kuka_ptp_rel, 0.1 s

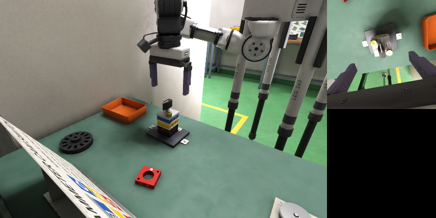R joints 51 101 -75 111 -74 100 -141, 676 45 183, -1 0 -100, 40 -92 0, 110. Torso joints 627. Base. Camera 945 510 390, -41 -78 -47, -88 48 -1

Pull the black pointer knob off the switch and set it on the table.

PTP_REL {A1 -0.02, A2 -0.90, A3 -1.34, A4 0.43, A5 -1.32, A6 -0.93, A7 0.03}
GRIP(70.0)
